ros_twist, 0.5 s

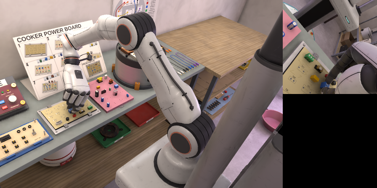R 572 115 31, 2 39 -92, -100 6 1, 1, tips 21 51 176, 23 81 178, 10 64 89, -15 60 80, -31 59 72. Base. Camera -111 488 780, 49 -60 -64, -69 -71 15

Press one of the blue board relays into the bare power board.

twist: {linear: {x: 0.001, y: -0.001, z: -0.012}, angular: {x: 0.00, y: 0.00, z: 0.00}}
gripper: {position: 0.000}
thumb: {thumb_x: 0.000, thumb_y: 0.000, thumb_z: 0.000}
index: {index_x: 0.000, index_y: 0.000, index_z: 0.000}
middle: {middle_x: 0.000, middle_y: 0.000, middle_z: 0.000}
ring: {ring_x: 0.000, ring_y: 0.000, ring_z: 0.000}
little: {little_x: 0.000, little_y: 0.000, little_z: 0.000}
cmd_vel: {linear: {x: 0.000, y: 0.000}, angular: {z: 0.000}}
